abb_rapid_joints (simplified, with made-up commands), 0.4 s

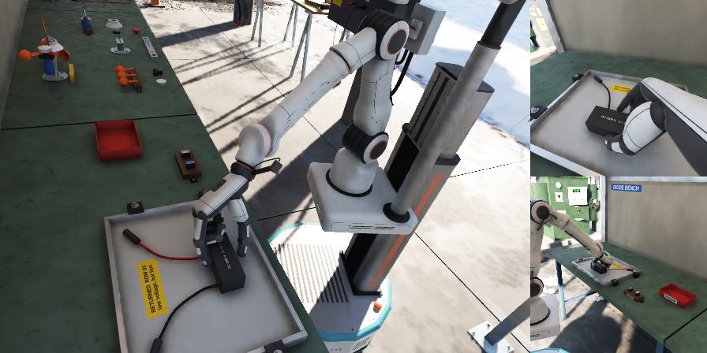R joints -27 10 123 76 24 -60, 516 388 45, -18 52 -84, 94 33 0, 41, tips 21 23 177, 22 109 178, 9 62 105, -14 57 94, -31 56 85. Torso joints 402. Camera 565 908 716, -17 -77 -62, -98 9 15
MoveAbsJ [-26.9,10.1,122.6,76.0,24.3,-60.1], v10, fine, tool0;
g_MoveTo 41.1;
Set_thumb [21.3,22.8,176.8];
Set_index [21.6,108.9,178.2];
Set_middle [8.8,61.6,105.3];
Set_ring [-14.0,57.0,93.9];
Set_little [-30.5,55.6,84.7];
Set_torso [401.6];

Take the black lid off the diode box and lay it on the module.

g_MoveTo 30.3;
Set_thumb [21.4,30.4,176.9];
Set_index [21.7,100.3,178.3];
Set_middle [8.1,61.6,105.8];
Set_ring [-14.1,56.9,93.9];
Set_little [-30.0,55.4,85.3];
